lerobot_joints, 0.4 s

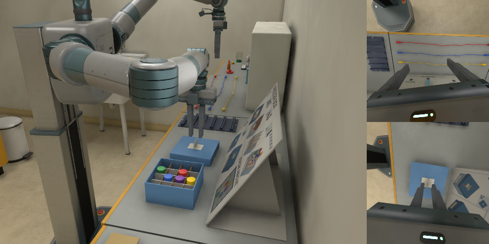R joints 92 44 -94 127 -90 87 6, 482 -184 83, 0 0 -100, 97 -23 0, 24. L joints -33 128 30 99 120 -77 26, 560 448 242, 0 0 -100, 0 100 0, 128. Torso joints 733. Base. Camera 520 -1123 539, -8 91 -40, 100 8 -1
{"right_j1.pos": 92.3, "right_j2.pos": 44.0, "right_j3.pos": -93.8, "right_j4.pos": 126.6, "right_j5.pos": -90.4, "right_j6.pos": 87.2, "right_j7.pos": 6.2, "right_grip.pos": 19, "left_j1.pos": -33.1, "left_j2.pos": 128.2, "left_j3.pos": 29.5, "left_j4.pos": 99.1, "left_j5.pos": 120.1, "left_j6.pos": -76.6, "left_j7.pos": 25.9, "left_grip.pos": 100, "t1.pos": 732.6, "forward.pos": 0.0, "left.pos": 0.0, "turn_left.pos": 0.0}

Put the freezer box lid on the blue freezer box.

{"right_j1.pos": 91.0, "right_j2.pos": 44.1, "right_j3.pos": -94.4, "right_j4.pos": 126.8, "right_j5.pos": -92.1, "right_j6.pos": 86.5, "right_j7.pos": 6.3, "right_grip.pos": 19, "left_j1.pos": -33.1, "left_j2.pos": 128.2, "left_j3.pos": 29.5, "left_j4.pos": 99.0, "left_j5.pos": 120.1, "left_j6.pos": -76.6, "left_j7.pos": 25.9, "left_grip.pos": 100, "t1.pos": 732.5, "forward.pos": 0.0, "left.pos": -0.1, "turn_left.pos": 0.0}
